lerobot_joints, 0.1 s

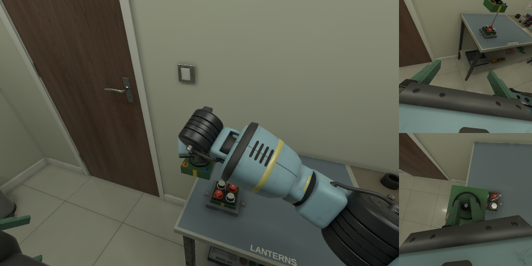R joints 88 -9 -73 76 -141 86 57, 535 156 243, 54 19 -82, 34 -94 1, 23. L joints -36 15 67 136 -79 73 -55, 201 448 199, 76 -37 -53, -45 -89 -4, 110. Torso joints 489. Base. Camera 134 27 629, 77 25 -58, 31 -95 0
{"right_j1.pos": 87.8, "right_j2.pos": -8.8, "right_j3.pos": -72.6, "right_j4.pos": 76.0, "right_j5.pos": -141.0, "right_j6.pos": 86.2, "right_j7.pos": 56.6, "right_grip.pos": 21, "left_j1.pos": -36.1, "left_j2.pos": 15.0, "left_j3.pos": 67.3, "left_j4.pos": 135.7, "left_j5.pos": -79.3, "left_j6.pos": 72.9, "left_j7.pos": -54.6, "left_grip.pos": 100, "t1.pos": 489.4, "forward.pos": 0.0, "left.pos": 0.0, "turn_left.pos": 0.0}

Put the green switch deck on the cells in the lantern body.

{"right_j1.pos": 87.7, "right_j2.pos": -7.8, "right_j3.pos": -72.5, "right_j4.pos": 76.7, "right_j5.pos": -140.8, "right_j6.pos": 86.1, "right_j7.pos": 56.2, "right_grip.pos": 11, "left_j1.pos": -36.1, "left_j2.pos": 14.9, "left_j3.pos": 67.2, "left_j4.pos": 135.7, "left_j5.pos": -79.3, "left_j6.pos": 72.9, "left_j7.pos": -54.6, "left_grip.pos": 100, "t1.pos": 489.5, "forward.pos": 0.0, "left.pos": -0.1, "turn_left.pos": 0.0}
